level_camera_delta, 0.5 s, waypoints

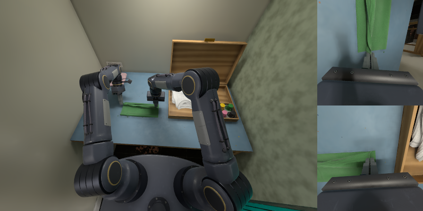R -16 679 476, 0 100 1, 100 0 -5, 2. L -264 681 496, 9 81 -58, -12 -57 -81, 1. Base. Head 5 55. Camera 709, 0 82 57, 100 0 0

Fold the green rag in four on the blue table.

R498460476499501500498 L500460475500500500499 B500500500 E499500
